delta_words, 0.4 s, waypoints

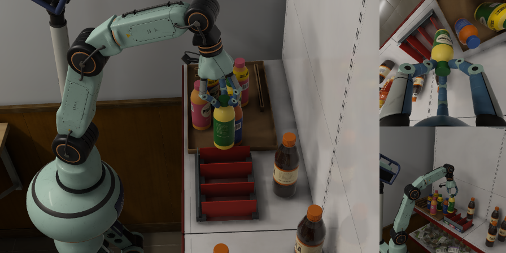R 38 953 1054, 19 97 -13, 88 -11 46, 25, tips 0 -21 145, 18 10 146, -18 10 145. Base. Camera 1199, -4 70 71, 100 6 0

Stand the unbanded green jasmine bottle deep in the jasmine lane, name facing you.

R right 26 down 2 near 30 ccw 33 close 15t500523487i470482479m528484481 B500500500
